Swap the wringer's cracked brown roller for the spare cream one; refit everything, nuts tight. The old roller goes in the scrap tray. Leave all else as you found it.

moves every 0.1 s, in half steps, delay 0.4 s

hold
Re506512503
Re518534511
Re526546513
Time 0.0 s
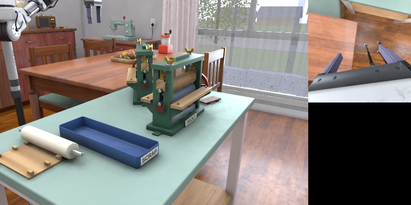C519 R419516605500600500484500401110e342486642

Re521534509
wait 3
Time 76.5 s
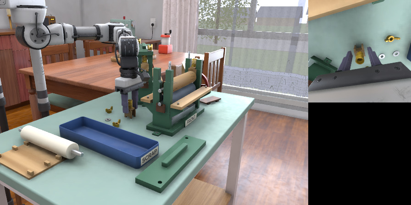C519 R475590479501600499447500415046e451524565

R507416503
R519400506
R535394512
R553396516e497448492
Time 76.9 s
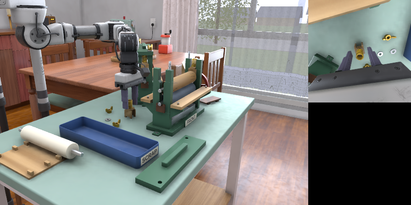C519 R475584479501600499447500415046e451523566

R568402520e499450488
R579408525e505458479
R586418528e507466478
R594424529e511468470
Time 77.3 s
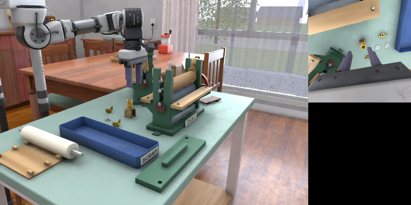C519 R483560481501600499447500415046e450509565

R600432530e517470461
R604442532e520476456
R607456534e525480448
R610474535
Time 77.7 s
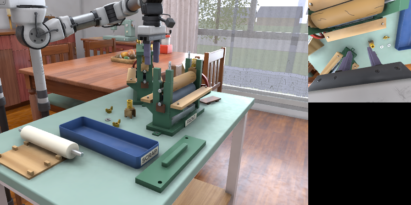C519 R498544486500600499447500415046e451503562

R601498532
R582526525
R554550518
R530568511e510528497
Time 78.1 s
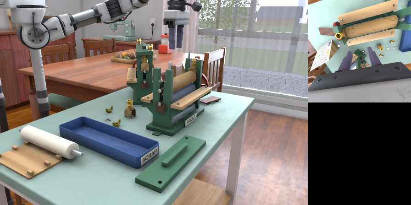C519 R523532494500600499447499415046e457498550

R513572505
R504566499
R502554499
R500540500500500500500
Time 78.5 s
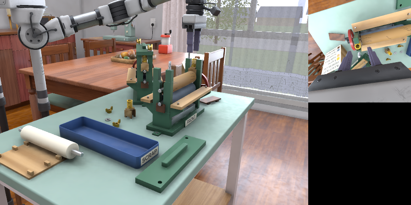C519 R535540498500600500447500415046e460502544

R498524501
hold
R500502500
hold
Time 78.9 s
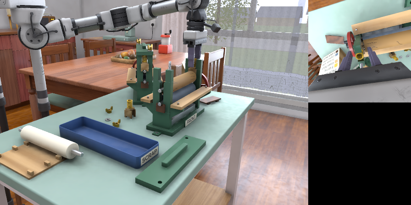C519 R536552498501600500447500415046e461508546

hold
R500500500500500500460
R500500500500500500460
R500500500500500500460
hold
R500500500500500500461
hold
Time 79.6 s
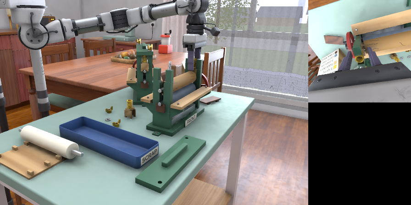C519 R536553498501600500447500415046e461509547

hold
hold
R500494500
R499482498
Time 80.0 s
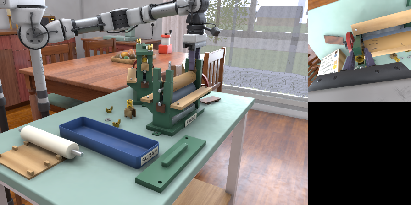C519 R536553499501600500447500415027e461509547

R499464498
R500446500e499468488
R500434500e498460484
R500428500e496462483
R500428500e498464480
R499428498e498464477
